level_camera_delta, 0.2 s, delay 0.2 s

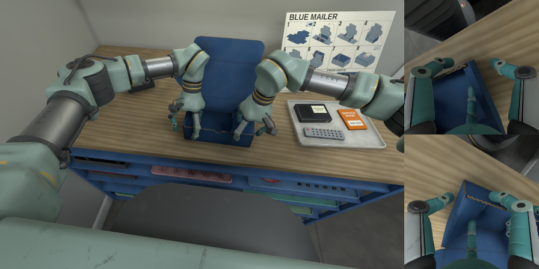R 147 505 373, -11 99 2, -97 -11 24, 74, tips 0 -45 146, 40 21 147, -38 23 147. L -49 537 396, -10 93 -36, -99 -7 9, 74, tips 0 46 146, 39 -23 146, -39 -22 146. Base. Head 7 55. Camera 1430, 0 82 57, 100 0 0

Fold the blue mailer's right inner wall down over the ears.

R509523503459491489498t500500500i495502500m499499500 L499505499499500501509t500500500i500500500m489494501 B500500500 E501499
